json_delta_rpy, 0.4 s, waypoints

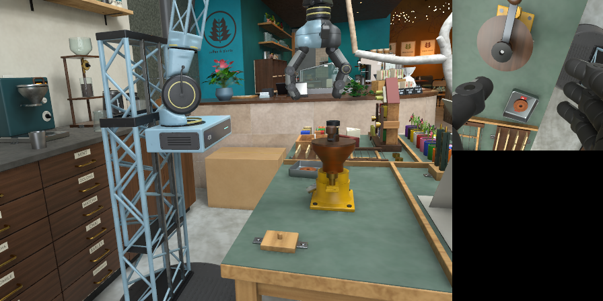R 523 -175 301, -3 -1 -100, -99 -15 3, 86, tips 0 -54 176, 30 52 178, 0 55 178, -30 52 178. Camera 544 -1109 349, -28 94 -21, 96 27 -6

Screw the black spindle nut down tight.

{"arm": {"position": {"x": -38.1, "y": 13.9, "z": 34.1}, "rotation": {"roll": 0.1, "pitch": 0.4, "yaw": 0.0}, "grip": 0.67, "thumb": {"thumb_x": 0.0, "thumb_y": -8.7, "thumb_z": 0.1}, "index": {"index_x": 0.0, "index_y": 8.5, "index_z": 0.2}, "middle": {"middle_x": 0.0, "middle_y": 6.6, "middle_z": 0.0}, "ring": {"ring_x": 0.0, "ring_y": 8.4, "ring_z": 0.2}}}
